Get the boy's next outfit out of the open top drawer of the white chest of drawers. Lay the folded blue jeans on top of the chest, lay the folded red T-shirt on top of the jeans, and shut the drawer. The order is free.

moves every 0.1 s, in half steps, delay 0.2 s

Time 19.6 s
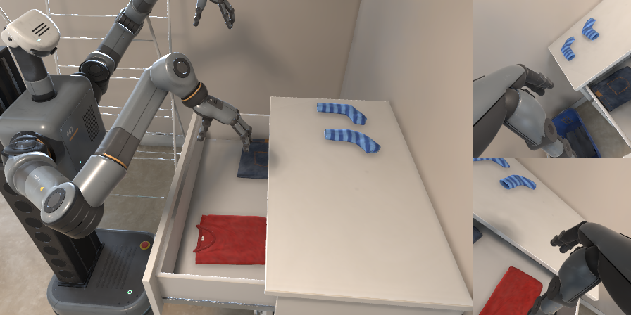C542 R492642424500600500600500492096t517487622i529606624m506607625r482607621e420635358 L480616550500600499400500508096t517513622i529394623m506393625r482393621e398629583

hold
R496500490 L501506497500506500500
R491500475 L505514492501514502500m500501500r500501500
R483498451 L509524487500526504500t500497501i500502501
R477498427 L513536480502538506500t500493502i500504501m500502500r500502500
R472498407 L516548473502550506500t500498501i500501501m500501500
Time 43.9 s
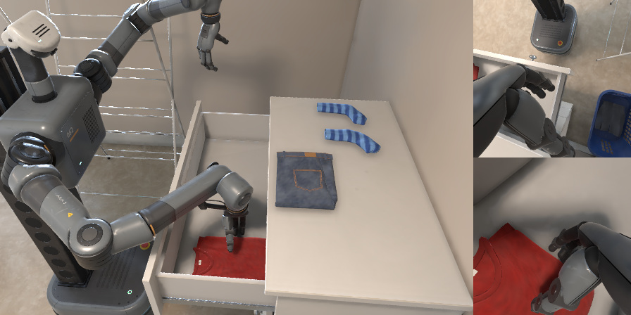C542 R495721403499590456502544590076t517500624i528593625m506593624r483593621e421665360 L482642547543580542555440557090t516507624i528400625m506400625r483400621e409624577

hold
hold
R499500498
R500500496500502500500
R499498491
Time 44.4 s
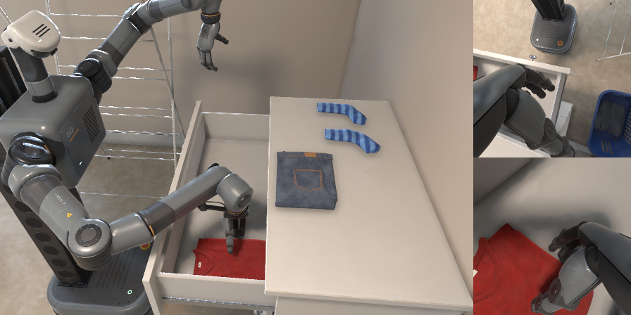C542 R495721402499590456502544590076t517500624i528593625m506593624r483593621e421665359 L482642547543580542555440557090t516507624i528400625m506400625r483400621e409624577

R500498488
R500500488
R500500488
R500500488
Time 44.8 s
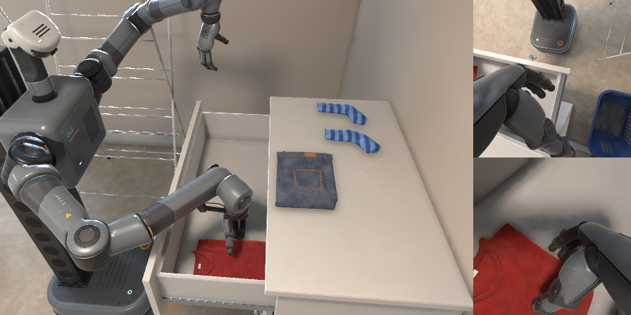C542 R495721400499590456503544590076t517500624i528593625m506593624r483593621e420665358 L482642547543580542555440557090t516507624i528400625m506400625r483400621e409624577

R499500487i500499500
R499500487
R500500500
Ri500495501
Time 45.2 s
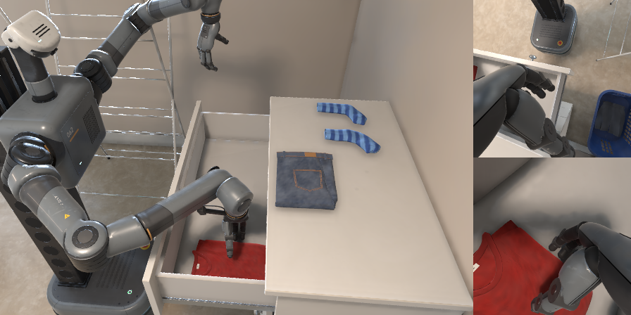C542 R495721399499590456503544590077t517500624i528594624m506593624r483593621e419665358 L482642547543580542555440557090t516507624i528400625m506400625r483400621e409624577

hold
Ri500496501
hold
hold
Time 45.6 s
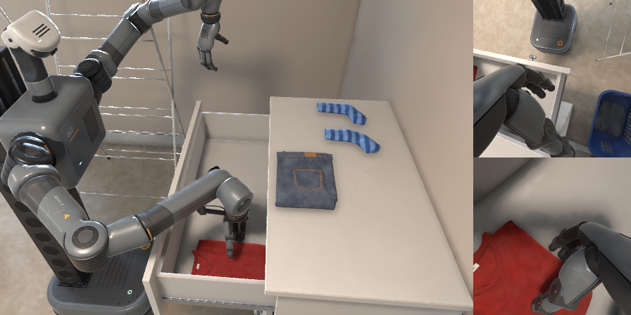C542 R495721399499590456503544590077t517500624i528594625m506594624r483593621e420665358 L482642547543580542555440557090t516507624i528400625m506400625r483400621e409624577

R499498498493500500500t500501500i500498500m500498500r500498500
R499492498486498500500t500505500i500497500r500495500
R499484498478498499500t500507500i500496500
R500478500474500500500t500507501i500494501m500497500r500496500
R499476498472500501500t500505500i499493501m500495500r500497500
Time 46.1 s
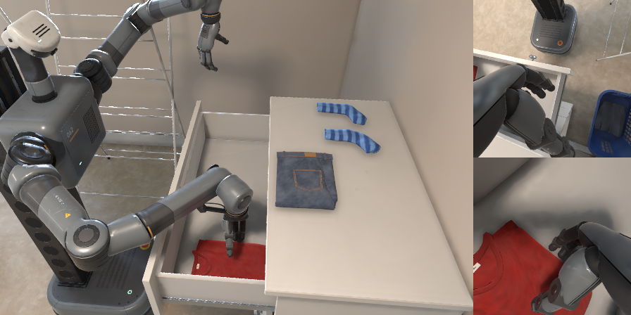C542 R495720399499588452502548588076t517502624i528595624m506594624r483591621e420664358 L482642547543580542555440557090t516507624i528400625m506400625r483400621e409624577

R500476496471500502500t500504500r500497500
R501478494469500500500t500502500
R500482493469500500500
R500484488469502500500
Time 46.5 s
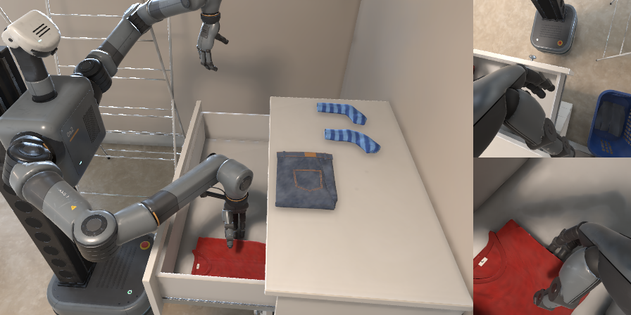C542 R495715399499579439502561579069t517508624i528594625m506593624r484587621e425661362 L482642547543580542555440558090t516507624i528400625m506400625r483400621e409624577

R500488486469502500500
R500494481467500500500
R500498481468500501500t500502500i500495500m500495501
R501504478472502501500t500504500i500497500r500498500
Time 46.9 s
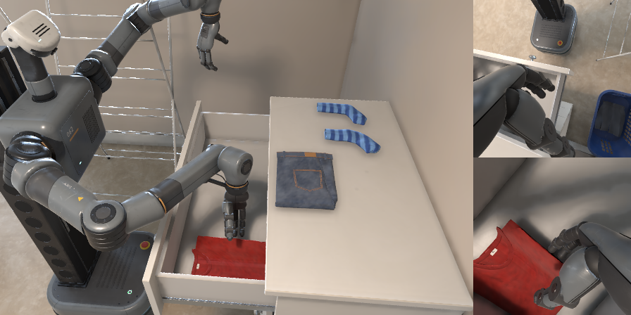C542 R495709399498563423502577563065t517510624i528590625m506592624r484586621e429658367 L482642547543580542555440558090t516507624i528400625m506400625r483400621e409624577

R501512478481502500500t500507499i500496500m500497501r500496500
R501516483496500500500t500508499i500496500m500495500r501494500
R501514490512498500500t500508499i500494500m500494500r500495500
R498516494521500499500t500509499i499493499m500493499r501494500
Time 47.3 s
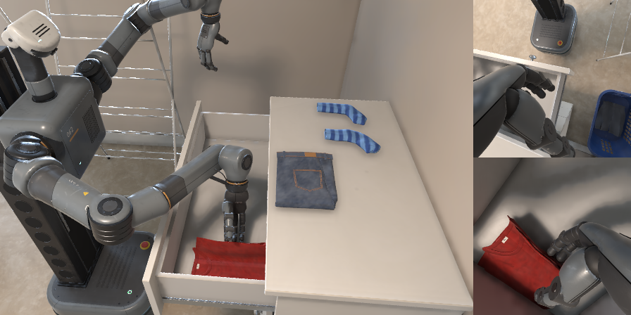C542 R495708396498550413501587550057t517512624i527585625m506587625r484585621e430658370 L482642547543580542555440557090t516507624i528400625m506400625r483400621e409624577

R499518498525500498500t501510499i499492499m500493499r501494500
R502520499528500499500t501510498i499492499m500493499r501494500
R502518499528500499500t501509498i499493499m500494500r501494500
R500516500526500500500t500509498i499493499m500494500r501494500e484502479
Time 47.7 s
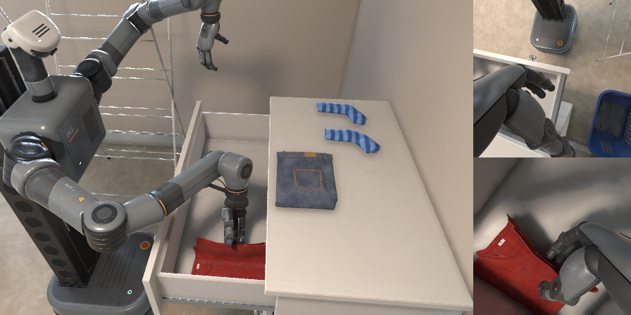C542 R495713394498560420502580560036t517524623i526576624m506578624r485577621e428660366 L482642547543580542555440558090t516507624i528400625m506400625r483400621e409624577

R499512503523498499500t500508498i499493499m500494499r500495500
R499510503514500500500t499492503i500502501m500500501r500498500
R498508504507500500500m500497501r500495500
R500504504m500497501r500495500
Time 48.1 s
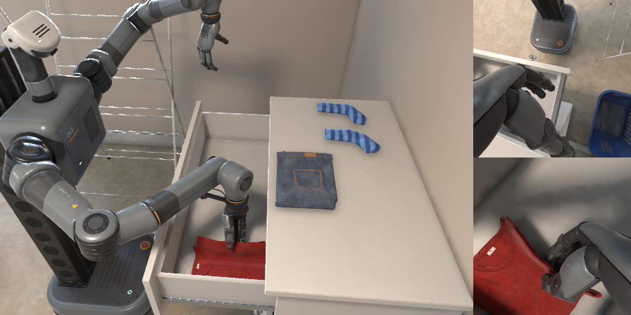C542 R495716395499574433502567574017t518535620i525567623m506570623r485569621e424661362 L482642547543580542555440557090t516507624i528400625m506400625r483400621e409624577

Rm500495500
Rm500495500
Rt500509498i500497499m500499499
Rt501520494i499491498m500497498
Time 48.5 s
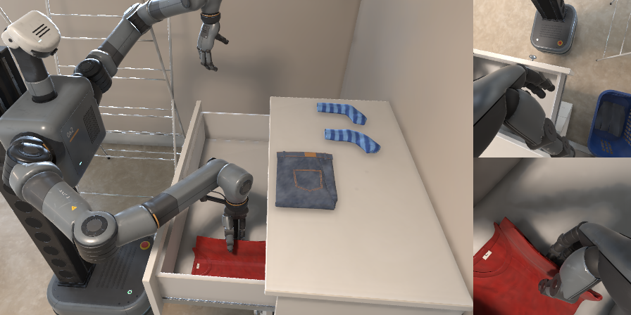C542 R495718396499576435502565576027t517525624i526571624m506567624r486565621e424661362 L482642547543580542555440557090t516507624i528400625m506400625r483400621e409624577

Rt503530489i499484496m500494497
Rt503527488i499484495m500493497
Rt503522491i499485496m500491497r500498500
Ri499485495m500490497r500494498
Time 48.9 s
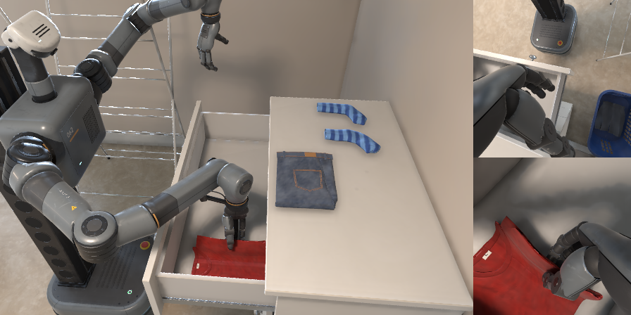C542 R495718396499576435502565576011t517537621i525565623m506564623r486564621e424661362 L482642547543580542555440557090t516507624i528400625m506400625r483400621e409624577

Ri499484495m500489497
Rt503522490i499483494m500488496r500494498
Rt504523489
R499498498500500500500
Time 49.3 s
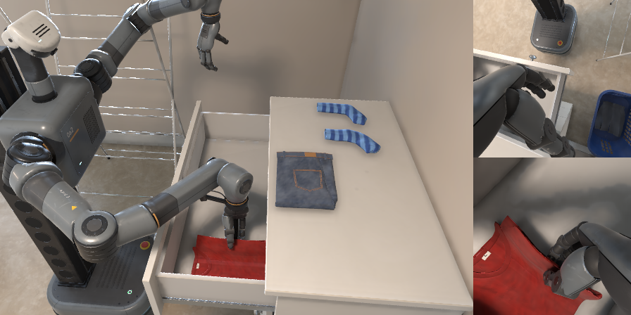C542 R495718396499576435502565576008t517540621i525564624m506564624r486563621e424661362 L482642547543580542555440557090t516507624i528400625m506400625r483400621e409624577

R495490503500494500500
R490478511497486499500
R487462520496478500500
R482448528494470499500
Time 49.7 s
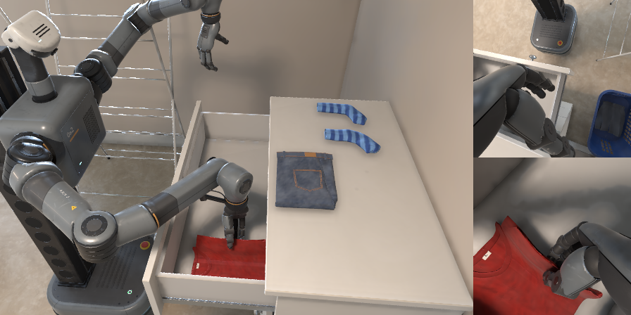C542 R495717397500576436500564576008t518539621i525564623m506563624r486562621e424661361 L482642547543580542555440557090t516507624i528400625m506400625r483400621e409624577

R480440532493466500500
R478436533493464500500
R480434529493462497500
R483432525493462497500
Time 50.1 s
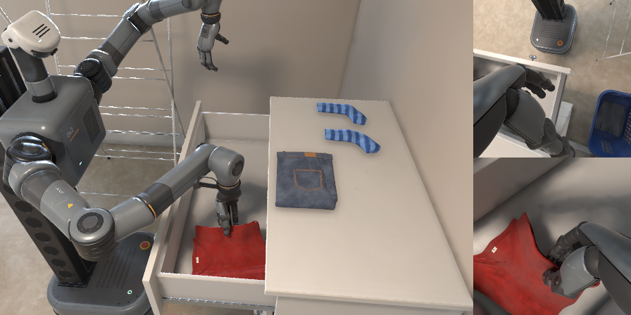C542 R492707402514574434485568572008t518539621i525564624m506563624r486561621e424657361 L482642547543580542555440557090t516507624i528400625m506400625r483400621e409624577

R486426523488460496500
R489420524483458492500e502456503
R489414521483454487500e494436499
R491410515484452486500e486434492
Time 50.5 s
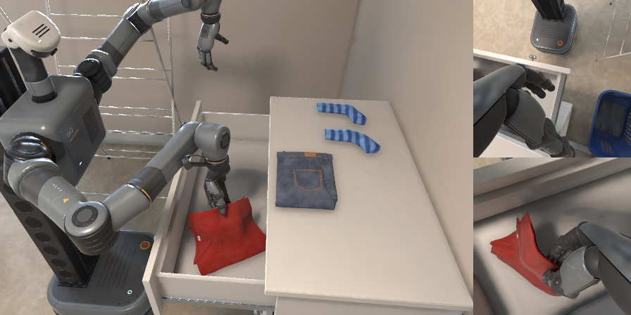C542 R489691408536569437467573560008t518539621i525564624m506563624r486561621e424651361 L482642547543580542555440557090t516507624i528400625m506400625r483400621e409624577

R492408514483452485500
R494408513485452484500
R498410511488452481500
R501412509490452480500
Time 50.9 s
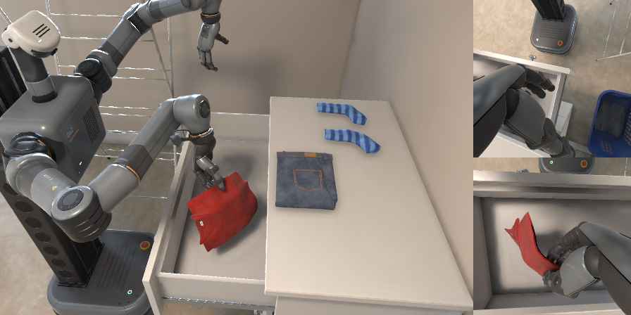C542 R488671412564555446458583536008t518539621i525564624m506563624r486561621e422638360 L482642547543580542555440557090t516507624i528400625m506400625r483400621e409624577

R507422507492454479500t502524489i499483494r500497499
R516434507492456479500
R526446507494458480500
R537452510495464482500
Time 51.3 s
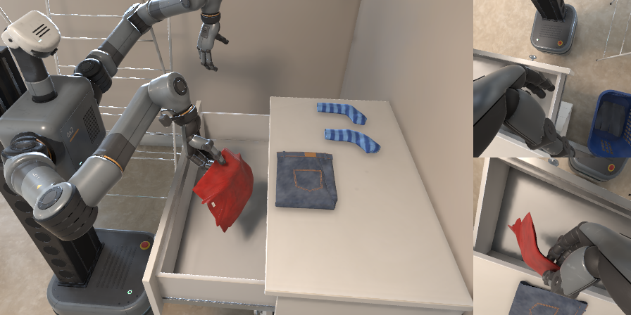C542 R489654415584543467460590516008t518539621i525564624m506563624r486561621e417633356 L482642547543580542555440557090t516507624i528400625m506400625r483400621e409624577

R561458514498478485500
R584462518500492486500
R605478521499498487500
R619494520499500487500
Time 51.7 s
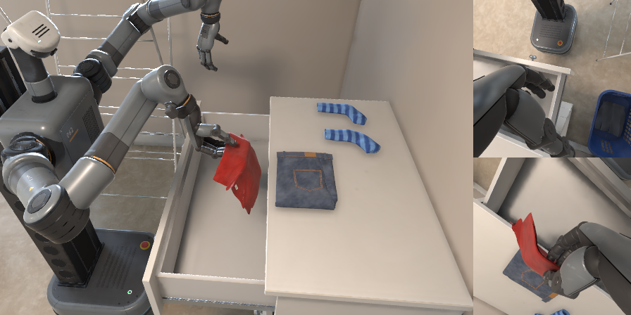C542 R498641418596528492472596502008t517539621i525564624m506563624r486561621e415632355 L482642547543580542555440557090t516507624i528400625m506400625r483400621e409624577

R623504519500500488500
R622508518500500488500
R619508517500500488500
R613508518500500488500
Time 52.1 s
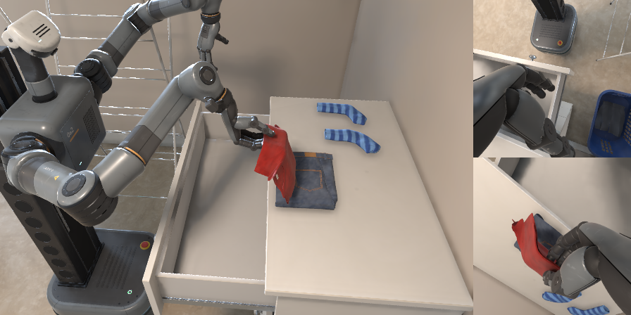C542 R524638422598519493481598501008t517539621i525564624m506563624r486561621e427634367 L482642547543580542555440557090t516507624i528400625m506400625r483400621e409624577

R597508515500500488500
R578506512499500491500
R554504506500500493500t502523489m500488495
R534502505
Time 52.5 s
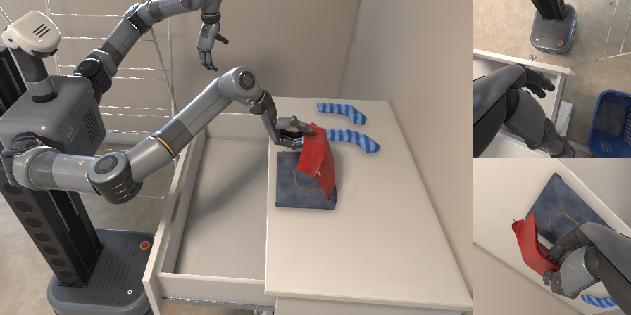C542 R548639425599512493488599501008t517539621i525564624m506563624r486561621e436636383 L482642547543580542555440557090t516507624i528400625m506400625r483400621e409624577

R515502502
R506502501
hold
hold
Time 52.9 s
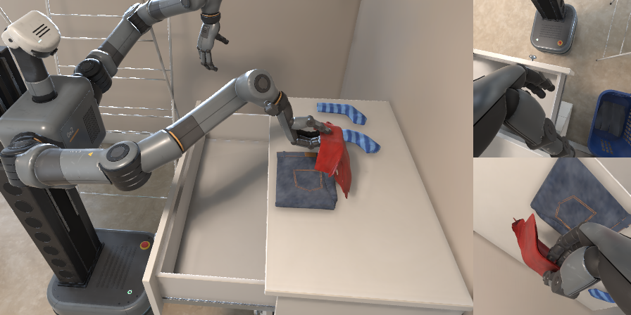C542 R557639426599509493491600501008t517539621i525564624m506563624r486561621e438636391 L482642547543580542555440557090t516507624i528400625m506400625r483400621e409624577

R493514500
R484530501
R468542501500500507500
R453546501501502516500
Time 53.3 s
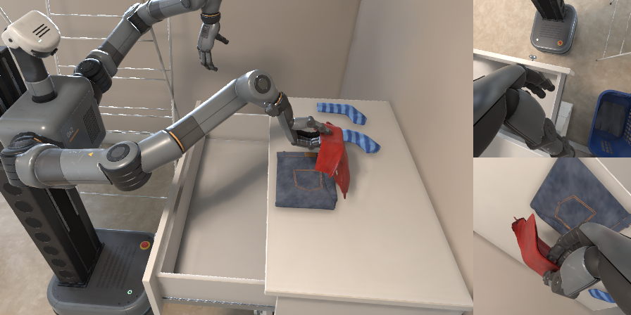C542 R556641426599509493491600501008t517539621i525564624m506563624r486561621e438637391 L482642547543580542555440557090t516507624i528400625m506400625r483400621e409624577

R443550503502500522500
R441554504503500527500
R447558503502500529500e493502481
R456560502500500531500e496504490
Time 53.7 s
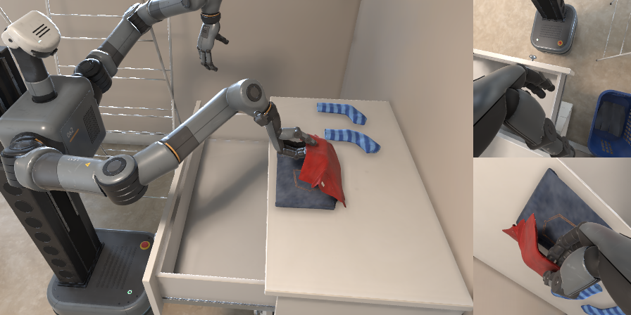C542 R547651427598519493481598501008t517539621i525564624m506563624r486561621e436640383 L482642547543580542555440557090t516507624i528400625m506400625r483400621e409624577

R468554501502500529500
R479550504501500528500t502518493i499487496m500491496r500498500
R488540503502500522500t501506498i500496499m500497499r500499500
R494526502502502515500t500499500i500501500m500501500r500501500
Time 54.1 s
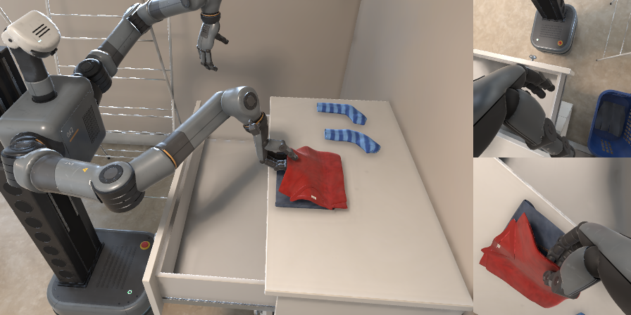C542 R537664427592539493461592503008t517539621i525564624m506563624r486561621e436642381 L482642547543580542555440557090t516507624i528400625m506400625r483400621e409624577

R497514499501500509500t500499500m500501500
R499504498499500503500t500499500i500502500m500502500r500502500
Rt500498500i500502500m500502500r500503500
Rt500492500i501506500m500506500r499507500
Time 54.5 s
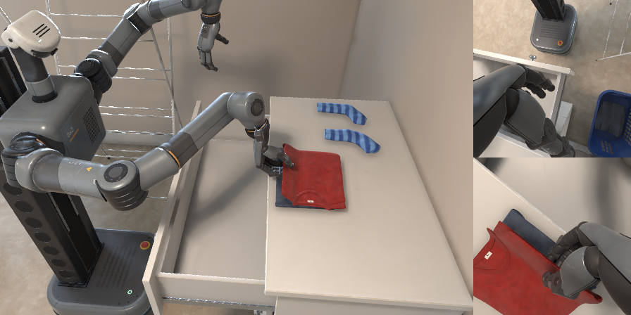C542 R535671428586550494450587504012t517537621i525565624m506564624r486563621e437643383 L482642547543580542555440557090t516507624i528400625m506400625r483400621e409624577

Rt500486501i501508500m500508500r499509500
Rt500488502
Rt500492501i500502500m500506500
R497502499t500495501m500506501r500502500
